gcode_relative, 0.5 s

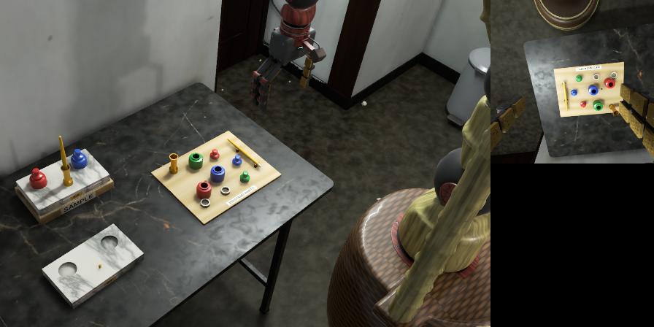R 498 31 1089, 0 0 -100, 0 100 0, 132. Base. Camera -181 818 1899, 49 -50 -71, -63 -77 11

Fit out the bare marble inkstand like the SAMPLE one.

G91 G1 X18.6 Y14.5 Z0.6 A-0.1 B0.0 C-10.6 S92.0
